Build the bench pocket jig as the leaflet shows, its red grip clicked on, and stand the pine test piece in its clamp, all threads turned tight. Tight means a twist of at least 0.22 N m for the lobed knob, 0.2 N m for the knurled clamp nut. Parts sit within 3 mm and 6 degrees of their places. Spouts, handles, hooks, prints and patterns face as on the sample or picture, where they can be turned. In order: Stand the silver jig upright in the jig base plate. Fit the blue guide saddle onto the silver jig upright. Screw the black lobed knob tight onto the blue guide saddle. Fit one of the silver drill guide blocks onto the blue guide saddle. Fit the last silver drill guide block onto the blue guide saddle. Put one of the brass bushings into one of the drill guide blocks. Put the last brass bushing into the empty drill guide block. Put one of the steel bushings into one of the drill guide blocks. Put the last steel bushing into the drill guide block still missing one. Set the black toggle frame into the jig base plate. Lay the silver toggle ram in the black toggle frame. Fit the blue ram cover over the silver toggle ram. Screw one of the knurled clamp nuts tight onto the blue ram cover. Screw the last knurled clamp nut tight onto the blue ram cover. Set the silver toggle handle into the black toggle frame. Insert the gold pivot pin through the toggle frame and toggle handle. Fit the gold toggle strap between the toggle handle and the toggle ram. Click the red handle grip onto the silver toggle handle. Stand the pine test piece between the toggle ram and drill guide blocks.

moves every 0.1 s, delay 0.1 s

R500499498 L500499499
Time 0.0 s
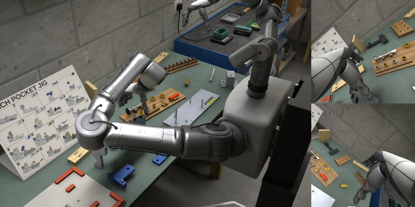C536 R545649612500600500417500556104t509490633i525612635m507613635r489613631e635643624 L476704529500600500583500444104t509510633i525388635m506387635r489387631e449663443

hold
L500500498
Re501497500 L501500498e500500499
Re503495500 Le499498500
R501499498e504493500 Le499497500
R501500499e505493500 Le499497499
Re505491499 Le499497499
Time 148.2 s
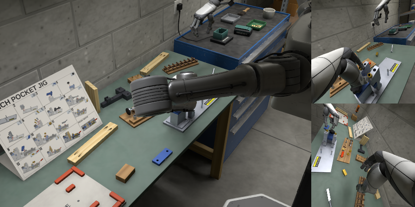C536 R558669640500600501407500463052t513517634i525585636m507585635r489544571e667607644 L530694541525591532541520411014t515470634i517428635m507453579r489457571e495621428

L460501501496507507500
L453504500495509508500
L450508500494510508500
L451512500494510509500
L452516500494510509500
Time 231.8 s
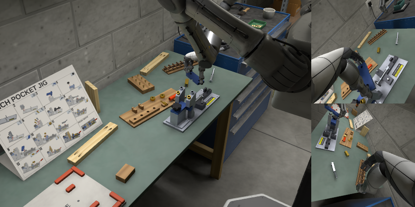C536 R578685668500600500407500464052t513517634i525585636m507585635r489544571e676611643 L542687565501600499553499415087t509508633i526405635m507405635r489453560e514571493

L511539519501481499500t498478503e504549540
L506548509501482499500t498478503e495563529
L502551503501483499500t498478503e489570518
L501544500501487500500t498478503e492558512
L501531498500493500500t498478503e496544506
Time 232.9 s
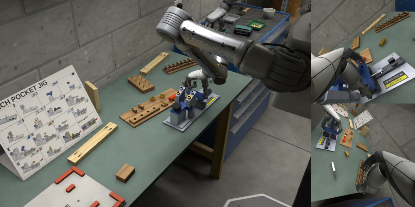C536 R578685668500600500407500464052t513517634i525585636m507585635r489544571e676611643 L546716573501600500580499440087t509508633i526406635m507405635r489453560e515607513

L500499498t498478503
Lt498478503
L500499498t498478503
Lt498478503
Lt498478503
Lt498478503
L500500498t498478503
L500504498500499501500t498478503
L500507499499499502500t498478503
L500509499t498478503
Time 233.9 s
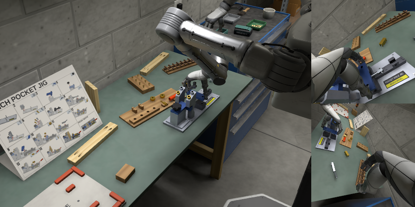C536 R578685668500600500407500464052t513517634i525585636m507585635r489544571e676611643 L546716573501600500580499441087t509508633i527406635m507405635r489453560e514608513

L500508499t498478503
L501508498t498478503
L501508498t498478503e495516496
L500508499t498478503e494520494
L500506499t498478503e496517495
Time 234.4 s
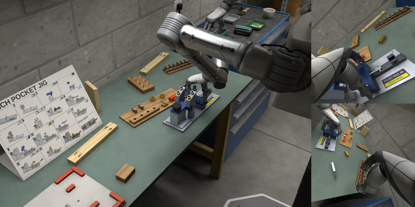C536 R578685668500600500407500464052t513517634i525585636m507585635r489544571e676611643 L546722572500600498581499441087t509508633i527406635m507405635r489453560e515614514

Lt498478503e498507499
Lt498478503
Lt498478503
Lt499478503
Lt499478503
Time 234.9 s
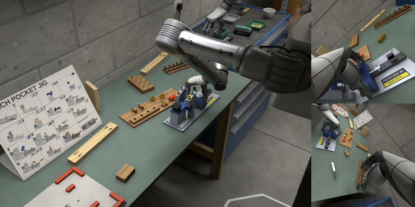C536 R578685668500600500407500464052t513517634i525585636m507585635r489544571e676611643 L546723573500600498581499441087t509508633i527406635m507405635r489453560e513617513

L500500498t499488502i499507500m500506499
Lt500499500i500501500m500501500
Lt500501500i500499500m500499500
hold
Li500499500m500499500
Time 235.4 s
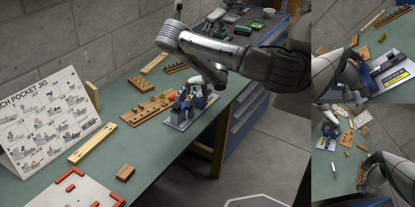C536 R578685668500600500407500464052t513517634i525585636m507585635r489544571e676611643 L546723573500600499581499441090t509511633i526405635m507404635r489453560e513617513

Lt500499500i500499500m500499500
Lt500501500i500495500m500495500
Lt500501500i500489500m500489500r500502505
Lt500499500i499488500m500487500r500503507
Li499491500r500503507
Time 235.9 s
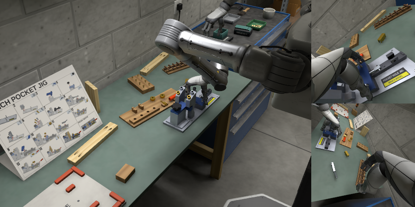C536 R578685668500600500407500464052t513517634i525585636m507585635r489544571e676611643 L546723572500600499581499441098t509512633i527398636m507398635r489454561e513618513

Li499496500r500501506
L500499499
Lr500500503
hold
L501498498
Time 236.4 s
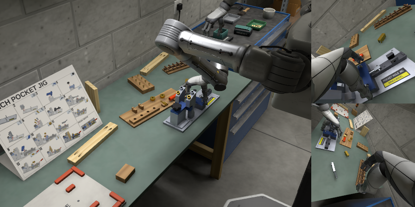C536 R578685668500600500407500464052t513517634i525585636m507585635r489544571e676611643 L546723573500600499581499441104t509510633i525390636m507389635r489456571e513618513

L504495496
L505488496
L503479497
L501475498e498478497
L500478498e501480499
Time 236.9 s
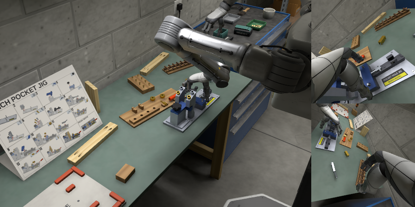C536 R578685668500600500407500464052t513517634i525585636m507585635r489544571e676611643 L547717572500600499581500441104t509510633i525390636m507389635r489456571e513614512

L500484499
L500492499
hold
Lt500499501
hold
hold
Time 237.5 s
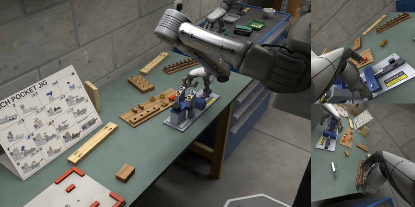C536 R578685668500600500407500464052t513517634i525585636m507585635r489544571e676612643 L547712572500600499581499441104t509510633i525390636m507389635r489456571e513608511

Li498499499m499513500
Lt500501500i495498499m498542487
Li493498499m499558462
Li494496498m500543452
Lm501520465
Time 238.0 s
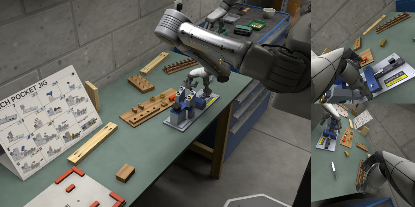C536 R578685668500600500407500464052t513517634i525585636m507585635r489544571e676612643 L547712572500600499581499441082t509510633i520390635m505434620r489456571e513608511

Lm501505486
Li499497499m501502493
Lm500500495
L497499501500501500500t501495500i500502500m500500496
L492499507500502500500t502492501i500507501
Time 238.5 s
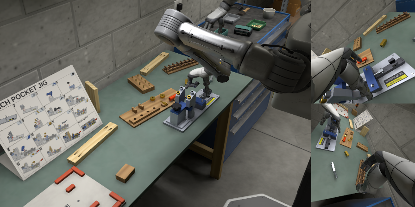C536 R578685668500600500407500464052t513517634i525585636m507585635r489544571e676612643 L547712572500600499581499441073t509510633i516389635m507453582r489456571e513608511

L484499515501505500500t502490501i500510501
L474499525501508500500t502490500i500510500e496498495
L465500529500510500500t502489500i500510500e494497492
L458501527501511500500t502490500i500510500e492500489
L453504521501512500500t502490500i500510500e490503486
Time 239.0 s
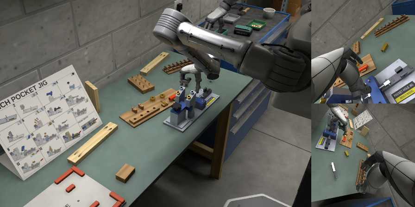C536 R578685668500600500407500464052t513517634i525585636m507585635r489544571e676611643 L537712582500600498574499433051t511495634i517403636m507453580r489456571e511607509

L450506514501512500500t502490500i500511500e489507485
L449509506501512500500t502490500i500511500e488511483
L450512498502512500500t501491500i499510500e486514479
L451514491502512500500t501493500i499505499
L455516486501511500500t499502500i500503499
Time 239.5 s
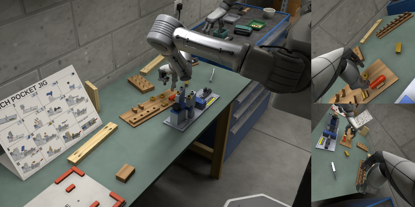C536 R578685668500600500407500464052t513517634i525585636m507585635r489544571e676612643 L511717589500600499558499418027t514480634i516420636m507453580r489456571e506610501

L462516484501509500500t500496499i501510498m500500499r500500499
L473512487501507500500t500500501i500501500m500499500r500501500
L485506491501504500500t500499500r500500501
L495502496t500492499i500505500m500500499r500500499
L499500498t501498500i500499501m500500501r500499500
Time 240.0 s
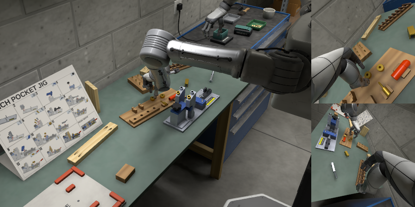C536 R577685668500600500407500464052t513517634i525585636m507585635r489544571e676611643 L494724583500600500545500411021t514477634i517426635m507453580r489457571e500617491

L500499499500500500500
Lm500500501r500500501
hold
L500502498t500501500
L501507499500500499500
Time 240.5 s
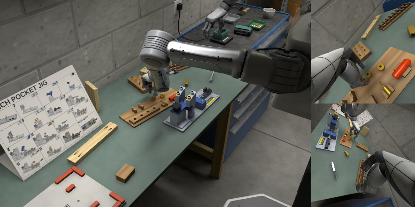C536 R578685668500600500407500464052t513517634i525585636m507585635r489544571e676611643 L494724583500600500545500410020t514475634i517424636m507453580r489456571e500618491

L502512499
L501514499
L501511498
L501505498
hold
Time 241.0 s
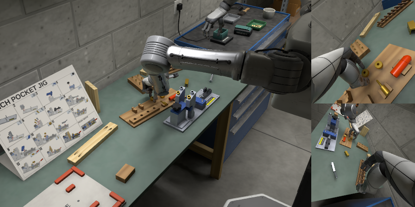C536 R578685668500600500407500464052t513517634i525585636m507585635r489544571e676611643 L494730583501600499544499410021t514475634i517424636m507453580r489456572e500623491

hold
L500499499
Lt501496500i500504500
Lt501495500i500506500
Lt501495500i500507500
Lt501496500i500507500
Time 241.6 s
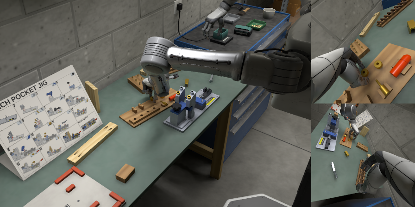C536 R578685668500600500407500464052t513517634i525585636m507585635r489544571e676611643 L494730583501600500545499410016t515472634i517427636m507453580r489456572e501624491

Lt501496500i500507499
Lt500498500i500505499
Lt501490497i502511496m500500498r500500498
Lt502482495i503517494m500500496r500500497
L500496498t502479493i503519493r500500497
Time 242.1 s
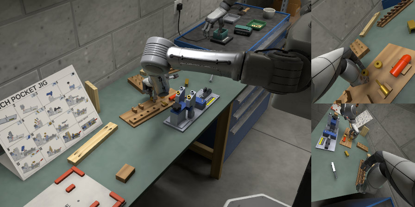C536 R578685668500600500407500464052t513517634i525585636m507585635r489544571e676611643 L494730583501600500545499410011t515470634i517433636m507453580r489456571e501624491

L501489498t502479493i503519493m500500497r500500497e501491505
Re496501501 L501484499t502480493m500500497r500500497e501484504
L501482499t501480494i503520493m500500497r500500497e501483504
L500485499t502480494m500500497r500500497
L500491499t501480494m500500497r500499497
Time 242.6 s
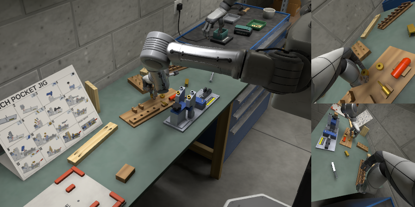C536 R578685668500600500407500464052t513517634i525585636m507585635r489544571e676611643 L494726583501600500544500410009t515468634i517433635m507453575r489456566e500618491

Lt501480494m500500497r500499497
Lt501480494m500500497r500499497
Lt501480494m500500497r500499498
L504496497500499500500t501480494m500499497
L511491496500497500500t501480494r500498499
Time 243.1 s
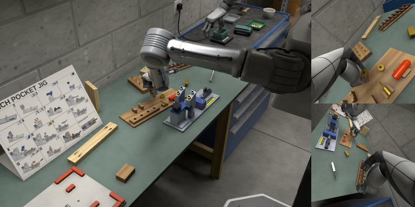C536 R578685668500600500407500464052t513517634i525585636m507585635r489544571e676611643 L494723583501600500545499410010t515469634i517433635m507452569r489455561e501616491

L521483495500493500500t501480494
L534476494500489500500t501480494
L545474493500487501500t501480494e506477509
L551478491500486501500t501480494e509483516
L554485491500485500500t501480494e512489522
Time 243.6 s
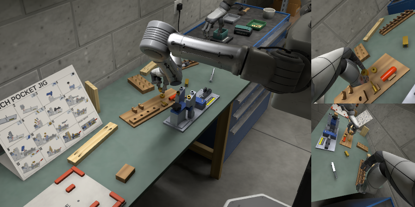C536 R578685668500600500407500464052t513517634i525585636m507585635r489544571e676611643 L507715581500600500557500418010t515469634i517433635m507452568r489453560e501609492

L555493490500485500500t501480494e515497528
L553500491500486500500t501480494e517505531
L546504492500488500500t501480494
L535509493499491500500t501480494
L523511495499494500500t501480494
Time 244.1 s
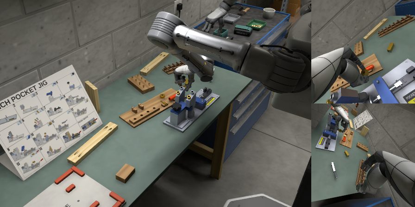C536 R578685668500600500407500464052t513517634i525585636m507585635r489544571e676611643 L533712577500600501576501435010t515469634i517433635m507452568r489453560e508608504

L513509497t501480494
L505504498500499500500t501480494
Lt501480494
Lt501480494
Lt501480494
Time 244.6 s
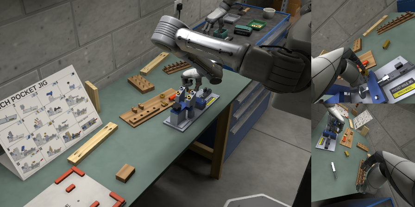C536 R578685668500600500407500464052t513517634i525585636m507585635r489544571e676611643 L540715576500600501580501439010t515469634i517433635m507452568r489453560e510613508

L501501499t501480494
L501503498499500500500t501480494
L501505498t501480494
L500505498t501480494
L500505498t501480494
L500505499t501480494e501504502
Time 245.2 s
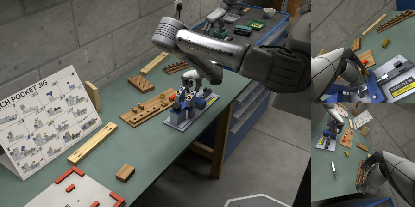C536 R578685668500600500407500464052t513517634i525585636m507585635r489544571e676611643 L540717576500600499580500439010t515469634i517433635m507452568r489453560e510614509

L500504499t501480494e502502503
Lt501480494
Lt501480494
Lt501480494
Lt500480494
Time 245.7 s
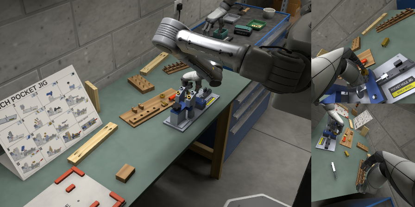C536 R578685668500600500407500464052t513517634i525585636m507585635r489544571e676611643 L540719576500600500579500439010t515468634i517433635m507452568r489453560e511615509

L501501499500504500500t500480494
L501501499500511500500t500480494
L501500499500523500500t500481494
L501500499500540500500t500480494e486492478
L501501499500552499500t500480494e484489473
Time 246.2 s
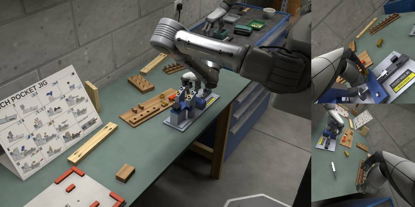C536 R578685668500600500407500464052t513517634i525585636m507585635r489544571e676611643 L540719576499600499563500422010t515468634i517433635m507452568r489453560e509614506

L501500499500557499500t500480494
L501500499501558499500t500480494
L501501498501558499500t500480494i503519493
L501501498500558499500t500480494
L501501498500557499500t500480494
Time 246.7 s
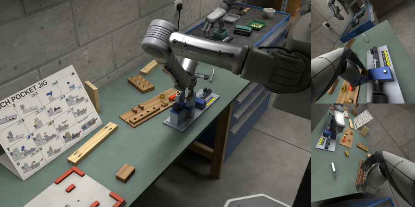C536 R578685668500600500407500464052t513517634i525585636m507585635r489544571e676611643 L541719576499600500467500406010t515469634i517434635m507452567r489453560e502611495

L501500498500557499500t500480494e508516517
L500500498500558500500t500480494
L500501498500558500500t500479494i503518494
L500501498499558500500t500479494
L500500498499557500500t500480494
